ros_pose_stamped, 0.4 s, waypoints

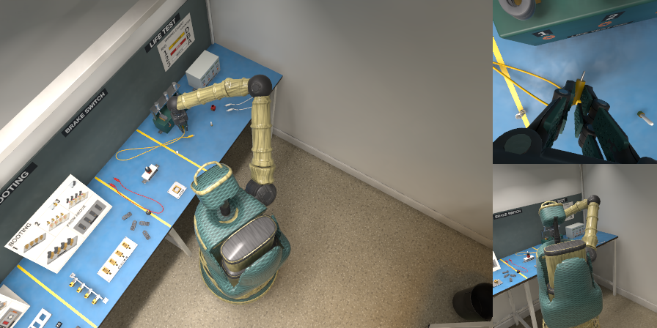R 684 -123 80, 0 -1 -100, -13 -99 1, 11. Base. Camera -419 204 1847, 35 -25 -90, -59 -80 -1
pose: {position: {x: 0.6835, y: -0.1234, z: 0.0802}, orientation: {x: 0.998, y: -0.067, z: 0.001, w: 0.004}}
gripper: {position: 0.0115}
base: {forward: 0.0000, left: 0.0000, turn_left: 0.000}

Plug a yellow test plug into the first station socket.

pose: {position: {x: 0.6805, y: -0.1171, z: 0.0781}, orientation: {x: 0.996, y: 0.087, z: -0.002, w: 0.002}}
gripper: {position: 0.0001}
base: {forward: 0.0001, left: 0.0000, turn_left: 0.000}
